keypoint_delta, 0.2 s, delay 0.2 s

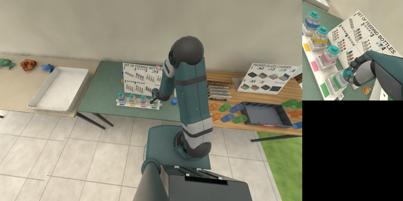R 32 763 434, -2 100 1, -29 -1 96, 14, tips 16 32 124, 24 61 125, 6 62 125. Base. Camera 904, 0 88 47, 100 0 0

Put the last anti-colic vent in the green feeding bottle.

R500499500505500487496499513t500492500i500508500m500507500 B500500500
